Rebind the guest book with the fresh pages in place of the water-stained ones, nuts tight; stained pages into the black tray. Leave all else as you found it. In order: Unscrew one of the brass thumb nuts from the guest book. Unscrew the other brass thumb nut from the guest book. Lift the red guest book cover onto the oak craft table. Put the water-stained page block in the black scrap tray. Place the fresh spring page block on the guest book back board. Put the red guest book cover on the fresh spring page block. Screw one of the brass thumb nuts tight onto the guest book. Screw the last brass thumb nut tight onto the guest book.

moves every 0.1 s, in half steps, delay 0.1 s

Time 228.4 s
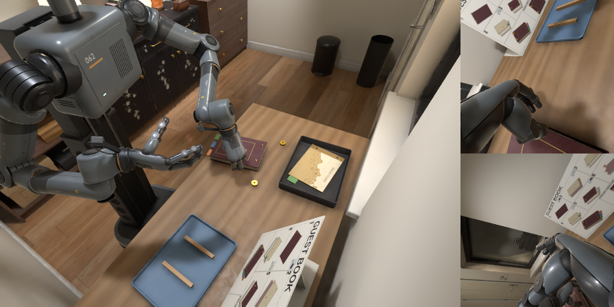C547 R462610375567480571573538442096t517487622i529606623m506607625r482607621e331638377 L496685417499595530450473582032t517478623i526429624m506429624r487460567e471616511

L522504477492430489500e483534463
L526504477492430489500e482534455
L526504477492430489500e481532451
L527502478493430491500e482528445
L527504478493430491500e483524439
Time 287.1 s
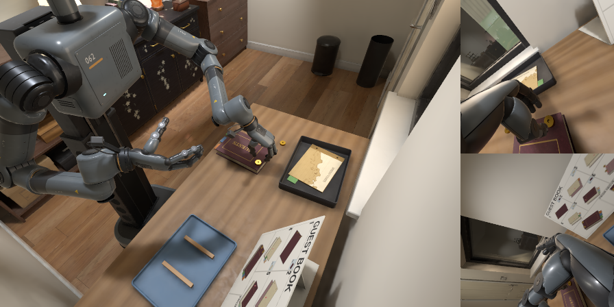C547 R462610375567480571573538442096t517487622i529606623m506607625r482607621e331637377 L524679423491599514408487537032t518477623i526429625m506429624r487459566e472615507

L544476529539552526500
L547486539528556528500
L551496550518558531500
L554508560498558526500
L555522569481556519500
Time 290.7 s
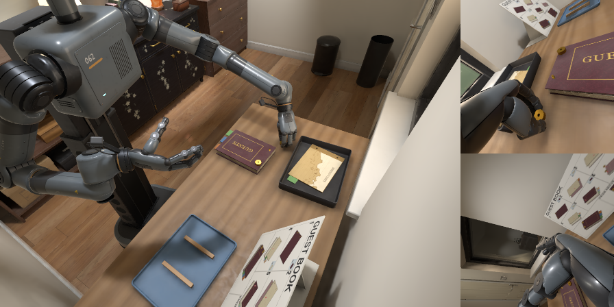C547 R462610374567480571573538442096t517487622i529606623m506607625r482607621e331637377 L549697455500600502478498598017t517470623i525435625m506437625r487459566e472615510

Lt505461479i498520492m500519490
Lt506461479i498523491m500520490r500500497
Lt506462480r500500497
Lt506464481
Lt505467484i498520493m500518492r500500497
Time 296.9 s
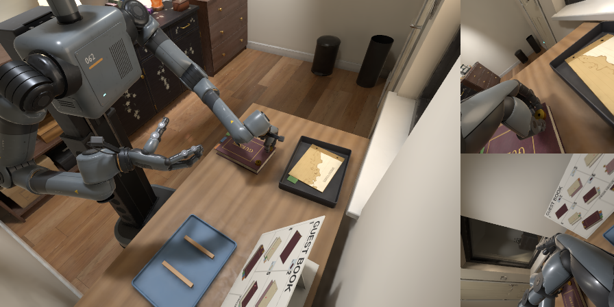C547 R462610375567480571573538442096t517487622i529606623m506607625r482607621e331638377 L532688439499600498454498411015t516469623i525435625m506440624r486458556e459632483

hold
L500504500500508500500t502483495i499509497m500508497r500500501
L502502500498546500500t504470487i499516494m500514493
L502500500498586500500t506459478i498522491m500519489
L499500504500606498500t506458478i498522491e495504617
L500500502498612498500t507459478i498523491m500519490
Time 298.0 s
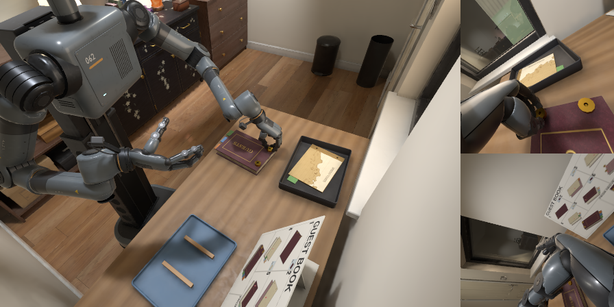C547 R463610374567480571573538442096t517487622i529606623m506607625r482607621e331638377 L533689439497600501406497534009t516465622i525434625m506446622r486458556e459627519

L500500500500598500500t504477491i499518495m500505498
L498500500500590500500t504479492i499517495m500504498
L500500502500582498500t503481493i499516495m500503499
L500500502500576498500t503484494i499515495m500502499
L502502502500578500500i499517494
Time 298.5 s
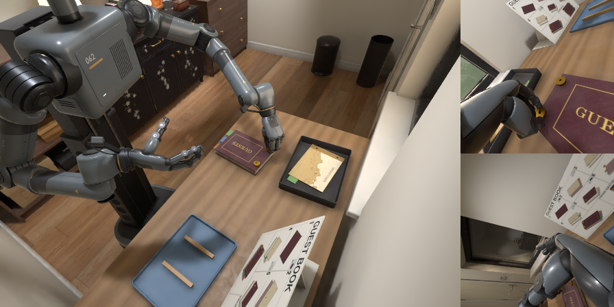C547 R463610374567480571572538442096t517487622i529606623m506607625r482607621e331637377 L533689439500600503463497593010t517465622i525432625m506445623r486458556e470610523

L502502500500584500500t502483494i498520494
L502500500500588500500t502479492i498522493m500505498
L500502500502590498500t503474489i498524492m500507497
L500502500502592498500t503477490i498520493m500506497
L498500500500564500500t501490497i499508498m500502499
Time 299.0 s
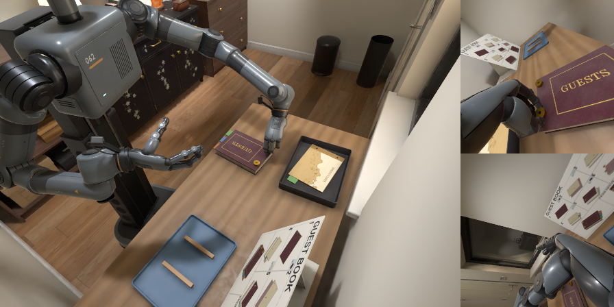C547 R462610374567480571572538442096t517487622i529606623m506607625r482607621e331637377 L533689439502600503540497592009t517465622i525433625m506446623r486458556e476608506

L498500502500526500500t501500500i500499500m500499500
L497500504t501501500i500498500m500498500
L495498507502496500500t500501500i500498500m500497500
L497498506502464500500t500502500i500498500m500497500e495500562
L500498502502424500500t500505500i500496500m500494501r500500501
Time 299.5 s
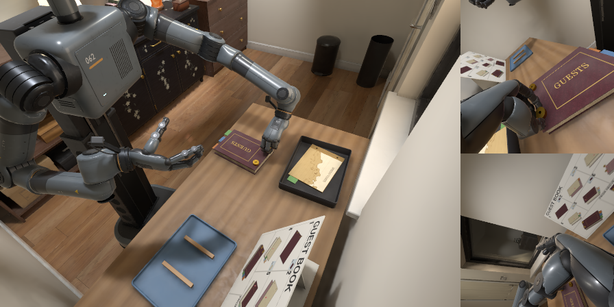C547 R463610375567480571573538442096t517487622i529606623m506607625r482607621e331637377 L533688439501600503554497584014t517467623i526430625m506443623r486458556e478608496

L498498502500406502500t500509500i501493499m500487501r500501505
L496496501498410502500i501495499m500488501
L496498499498416502500t499506501i500499500r500501505
L496498497498420502500i500503500m500496501r500501505
L497498495498424500500i500505501r500501505e474514541
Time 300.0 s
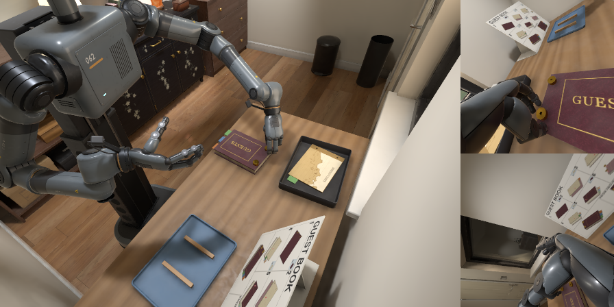C547 R462610375567480571573538443096t517487622i529606623m506607625r482607621e331638377 L533688440499600504479495598033t517477623i526424625m506430624r487459562e473607519

L497498495498426500500i500504500
L497498495498420500500
L499498496498412500500r500500501
L501498496498402500500
L503498496500394500500
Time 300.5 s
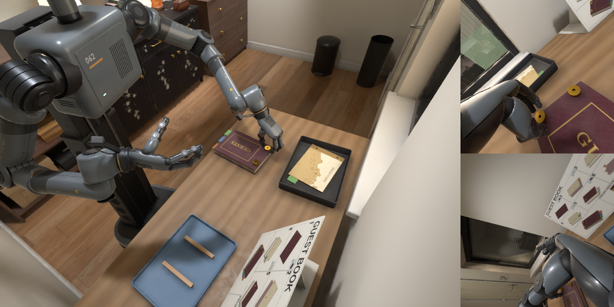C547 R462610375567480571573538442096t517487622i529606623m506607625r482607621e331637377 L532688439496600502418496557032t516478624i526429625m506429625r487460566e465617525

L505498497502390500500e479558434
L505500497502388500500
L505500497502388500500
L503498496502388500500e500522391
L504498499502388500500
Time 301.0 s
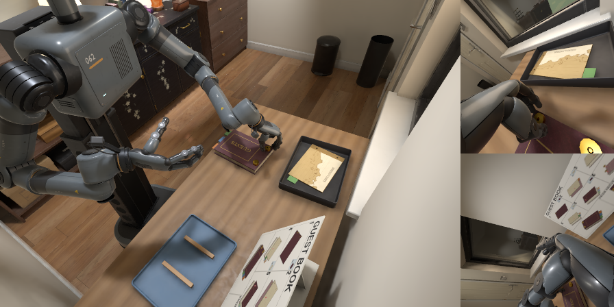C547 R462610374567480571573538442096t517487622i529606623m506607625r482607621e331638377 L532688439496600498408496460032t516478624i526429625m506429625r487460567e459631507

L504500499504388501500
L500502498504416501500
L496500497502460500500
hold
hold
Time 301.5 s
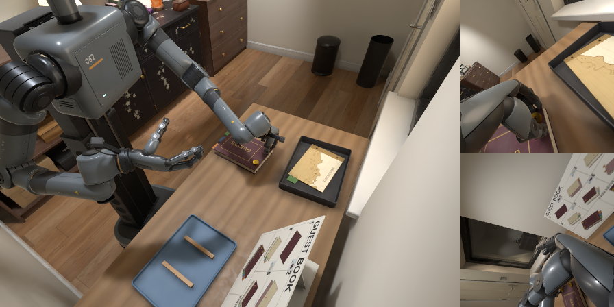C547 R463610374567480571572538442096t517487622i529606623m506607625r482607621e331637377 L532688438499600497455497411032t516478624i526429625m506429625r487460567e459631483

hold
hold
L502500498
L502500498
hold
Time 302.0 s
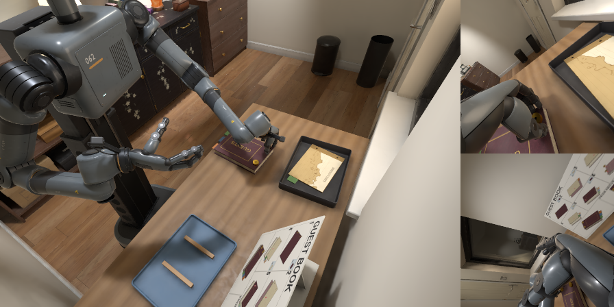C547 R463610374567480571573538442096t517487622i529606623m506607625r482607621e331637377 L533688439499600497455497411032t516478624i526429625m506429625r487460567e459631483

L500500500
hold
hold
L492500499t500496500i500504500m500503500
L484498500t500490500i499509500m500509500
L488500500502500500500t501495499i500502499m500502499
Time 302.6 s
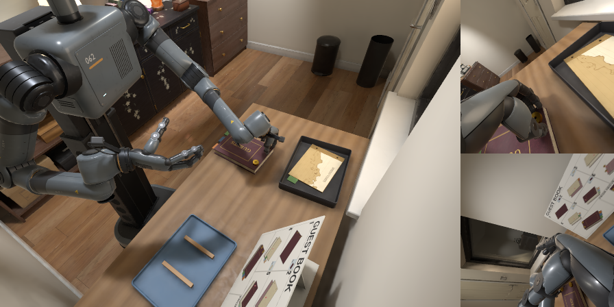C547 R463610374567480571573538442096t517487622i529606623m506607625r482607621e331637377 L532688438499600497454497411029t516476624i526431625m506430625r487460567e459631483

Lt502481495i499509498m500509497r500500498
Lt504469487i499515494m500515493r500500497
Lt505460479i498522492m500520491
Lr500500497
L498498502500508500500t505463480i498521492m500521490r500500497
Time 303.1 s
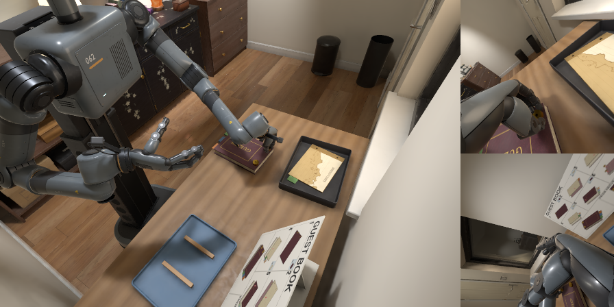C547 R463610374567480571573538442096t517487622i529606623m506607625r482607621e331637377 L531689438499600498454498411013t518466622i525437624m506435624r487460564e459631483

L498496502498546498500t505464481e500508557
L498496502498586498500r500500497
L497498504498606498500t504468484i499514495m500520491
L497498504498612498500t505464480i499514494m500522490r500500497e501488617
L497496504498612498500r500499497
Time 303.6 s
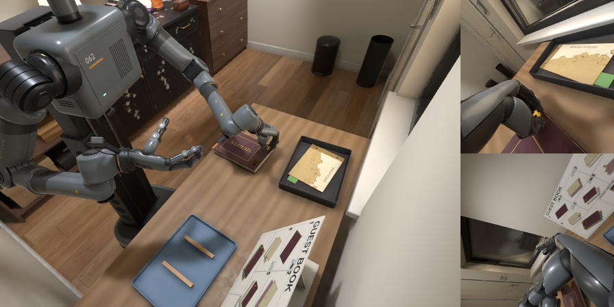C547 R462610374567480571573538442096t517487622i529606623m506607625r482607621e331637377 L531689438498600499411498455011t518465622i525441623m506435624r487460560e458633499

L500496502498612498500
L500496502498612498500e514450587
L500496502498612500500t504465481m500523489r500499499
L502496502498604500500
L502498502496596499500
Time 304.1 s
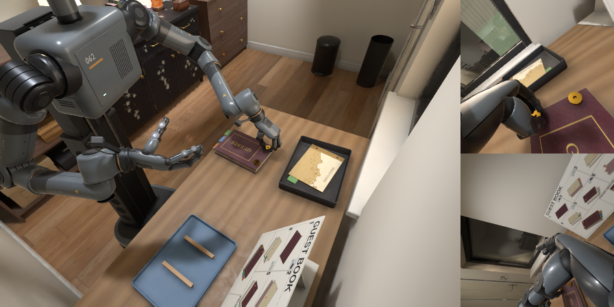C547 R462610375567480571573538442096t517487622i529606623m506607625r482607621e331638377 L530689439498600503415497552010t518465622i525441623m506434624r487458557e461622523

L504498503496588499500
L506498503498578498500
L508498501500572498500
L508498501500572500500
L508498499500576500500
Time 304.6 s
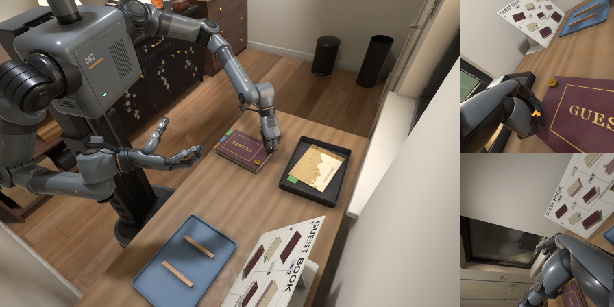C547 R462610374567480571573538442096t517487622i529606623m506607625r482607621e331638377 L531689440500600504474497596010t517465622i525442623m506434624r486458556e472606524

L506498499498580500500
L506498499498588500500
L507500497500598498500t503466482i499512495m500522489r500499500
L503498494500578500500t501483494i500506498m500511496
L499498494500536502500t501500500i500499500m500501500r500501500
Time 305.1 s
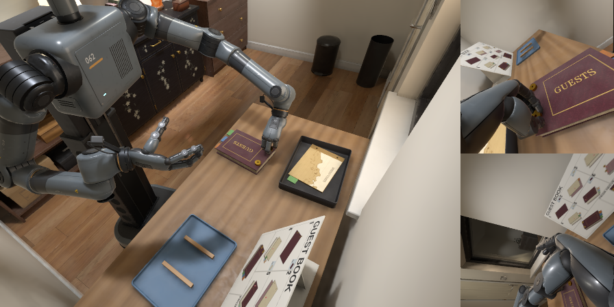C547 R462610375567480571573538442096t517487622i529606623m506607625r482607621e331638377 L532689440502600502550497586010t517465622i525442623m506434624r486457556e477607504

L498498498t501501500m500499500r500501500
Lt501501500i500498500m500498500
L500498502502472500500t500501500i500498500m500498500e496494542
L500498502502428500500t500502499i500497500m500498499
L498498502500406502500t500509500i501491501m500494499r500501504
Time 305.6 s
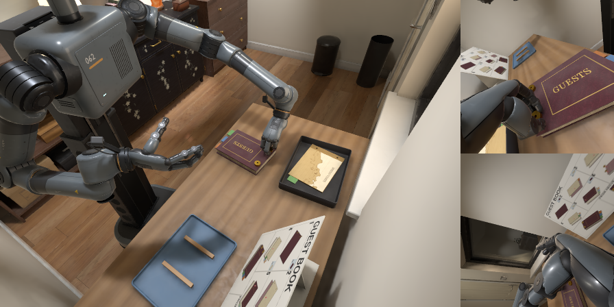C547 R463610374567480571573538442096t517487622i529606623m506607625r482607621e331637377 L532688439501600504536496593017t517468622i525438623m506430625r487458556e477606506

L498498502498410502500t499509501i501488502m500494500r500502506
L498498502498416502500i501488501m500495500r500501508
L496500499498422502500i500496501
L495500495498428502500i500501500m500499500r500500504e474516541
L497498495498430500500t500501500m500501500e458556528
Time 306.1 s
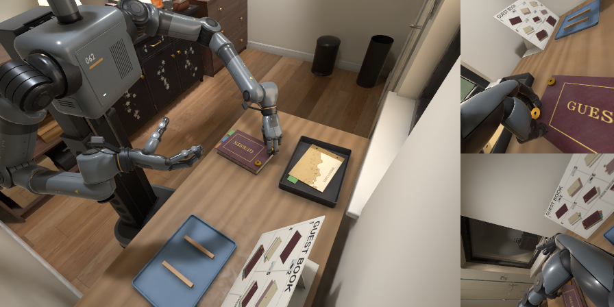C547 R463610374567480571573538443096t517487622i529606623m506607625r482607621e331638377 L532688440499600503468497595035t517477623i526426625m506423624r487460564e473604522

L498500498500422500500m500502500r500500502
L500500500500412500500m500504500
L502500498500404500500m500505500
L504500501502398500500m500506500
L504500501502392500500m500505500
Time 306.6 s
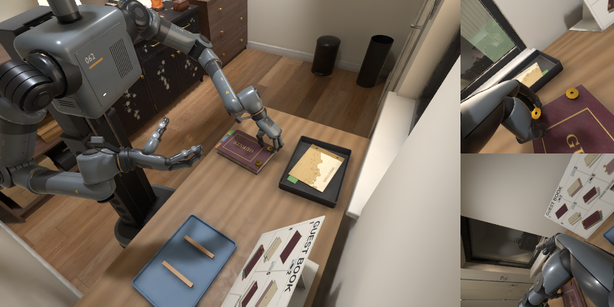C547 R462610374567480571573538442096t517487622i529606623m506607625r482607621e331637377 L531688439497600501411497545034t517478623i526428625m506425625r487460567e462620524

L504502503502388500500e485552421
L502502500502386500500i500501500
L504502501504386501500
L504502501504388503500e503510381
L502502500504388503500m500499500
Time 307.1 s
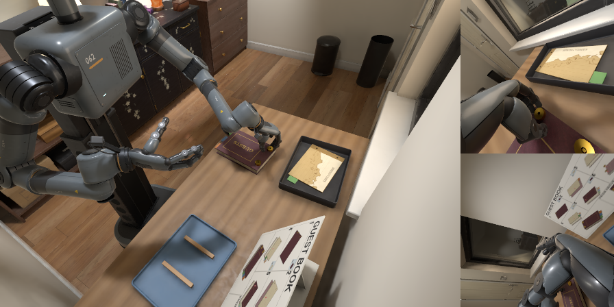C547 R462610375567480571573538442096t517487622i529606623m506607625r482607621e331638377 L532688439498600497415497447032t517478623i526429625m506430625r487460567e457633503

L500502500504404503500e513480399
L496502499504448503500
L498500502502484500500
hold
hold
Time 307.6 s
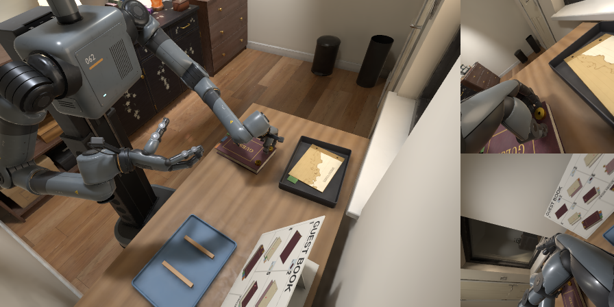C547 R462610374567480571573538442096t517487622i529606623m506607625r482607621e331638377 L532688439499600497454497411032t517478623i526429625m506429625r487460567e459631483

hold
L507500495t500499500i500501500m500502500
L511498494502498500500t500494500i499507500m500508500
Lt500489500i499511500m500511500
L502500500t500497500i500503500m500501499
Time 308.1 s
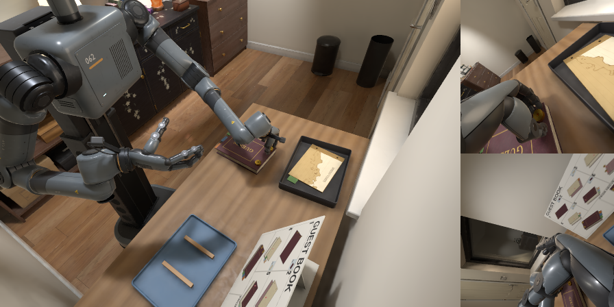C547 R463610374567480571573538442096t517487622i529606623m506607625r482607621e331638377 L533688438499600498455498411026t517475623i525432625m506433625r487460567e460630482

Lt501492498i500503499m500504498r500500499
Lt503478491i499508496m500510494r500500497
Lt504466485i499516494m500516493
L500498500500508500500t503475490i499512496m500512495r500500497
L500498502500546500500t502475490i499514495m500515494r500500497
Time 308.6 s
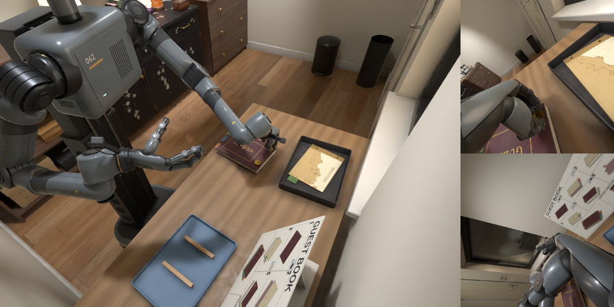C547 R463610374567480571573538442096t517487622i529606623m506607625r482607621e331638377 L533688438499600498454498411015t517467622i525437624m506436623r487459564e460630481

L498498502498586500500r500500497e496514598
L495498503498606498500t503473488i499514495m500516493r500500497
L493498503498612498500t504468485i499516494m500518492r500500497
L493498503498612498500t504465483i499518493m500519491e502478613
L494498501498612498500t505464481i498519492m500521490r500499497
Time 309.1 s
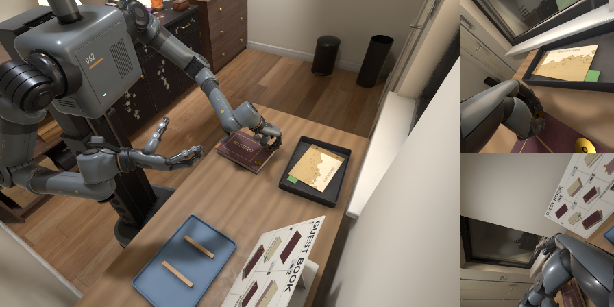C547 R463610375567480571573538442096t517487622i529606623m506607625r482607621e331637377 L533689438498600500404498473014t517467622i525437624m506436624r487459560e459632504

L493498503498612498500
L493496503498612500500
L495496503498604500500r500499499e533430549
L498498502496598499500
L500498502496588499500
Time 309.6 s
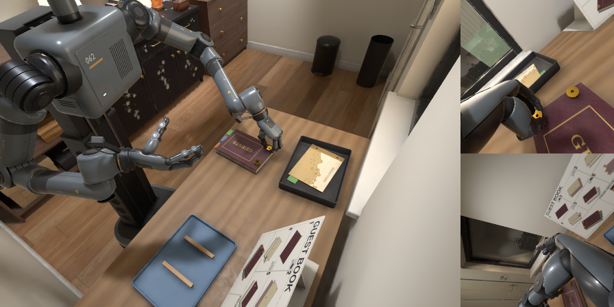C547 R463610375567480571573538442096t517487622i529606623m506607625r482607621e331637377 L532689439499600503432497573013t517467622i525437624m506436624r487458557e466614525

L500498502498578500500
L502498502500572498500
L504498503500572498500
L504498501500576500500
L504498501498578500500
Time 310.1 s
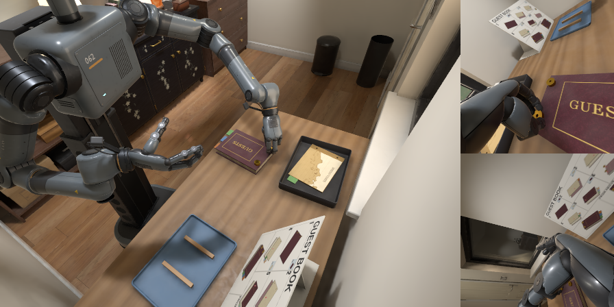C547 R462610374567480571573538442096t517487622i529606623m506607625r482607621e331637377 L532689440501600504495497600013t517467622i525437624m506436624r486458557e474605518

L504498499498588500500
L504500499500598500500t504466483i499518493
L503498496500578500500t501483494i499509497m500510496
L499498496500536500500t500501500i500500501m500501500
Li500499500m500499500
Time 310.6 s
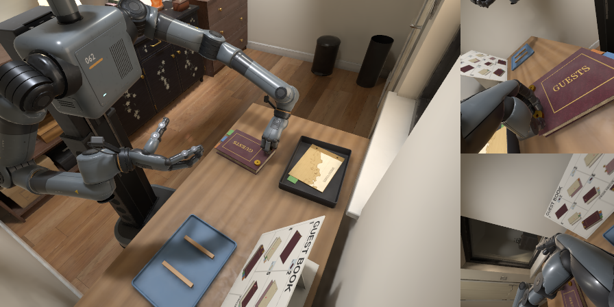C547 R463610374567480571572538442096t517487622i529606623m506607625r482607621e331637377 L532689439502600501557498582014t517468622i525437624m506436624r486458557e478607498

L498498502t500501500i500498500m500498500
L500498502502472502500t500500499i500498499m500498499
L500498500502430502500t500502500i500497500m500497500e489498591
L498498502500410502500t500507500i501494500m500494500r500501504
L493498503498412502500t500507501i501493501r500502506
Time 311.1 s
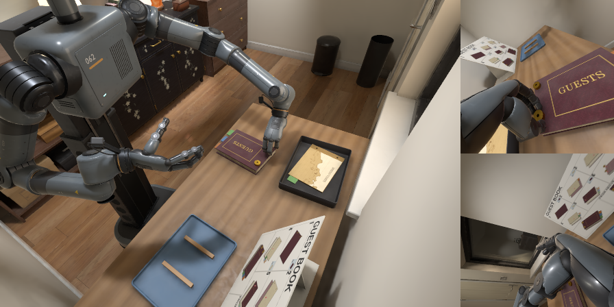C547 R463610374567480571573538443096t517487622i529606623m506607625r482607621e331637377 L533688439501600503528496596021t517471622i525434624m506432624r486458557e477607505

L496500501498418502500m500497500r500502508
L496500497500424502500i500499501
L497500495500430502500t500501501m500501500r500500504
L497498495498432500500i500501500e475522531
L496500497498428500500
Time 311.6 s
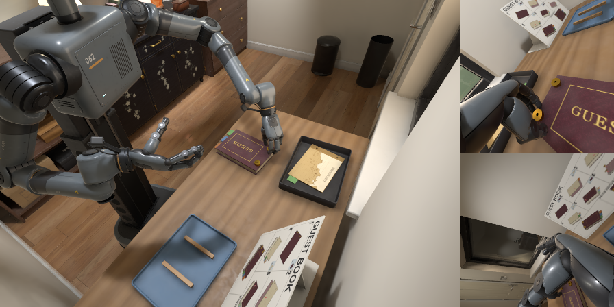C547 R463610374567480571573538443096t517487622i529606623m506607625r482607621e331637377 L532688439498600504459496591032t517478623i526429625m506428624r487460566e473604523

L498500500500418500500
L500500498500408500500
L503500496500398500500
L502500498502392500500
L504500499502388500500e484554429
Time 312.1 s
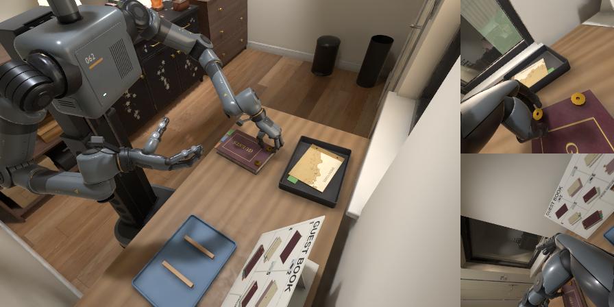C547 R462610375567480571573538442096t517487622i529606623m506607625r482607621e331637377 L532688439497600501405497532032t517477624i526429625m506429624r487460566e463620523

L504500499502388500500
L504500501504388501500
L502502500504388503500e500520387
L502502498504388503500
L502502498504396503500
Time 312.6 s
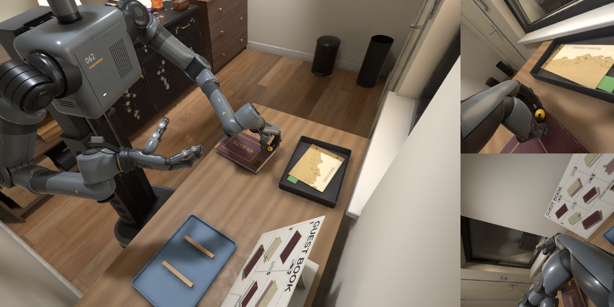C547 R462610374567480571573538442096t517487622i529606623m506607625r482607621e331637377 L532688439498600497424496435032t517477624i526429625m506429624r487460566e460631500

L498502500504434501500
hold
L497500504502496500500
hold
hold
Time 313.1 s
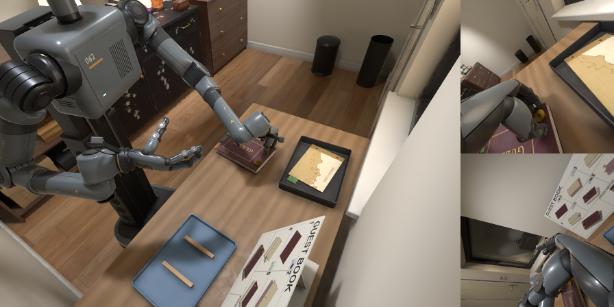C547 R462610375567480571573538442096t517487622i529606623m506607625r482607621e331637377 L532688439499600498454498411032t517477624i526429625m506429624r487460566e461630483

L500500498
L501500496t500494500i499505500m500505500
L503500494t500489500i499511500m500511500
L503500494t500494499i500503500m500502500
L503500496500498500500t502481494i499509497m500508497r500500498
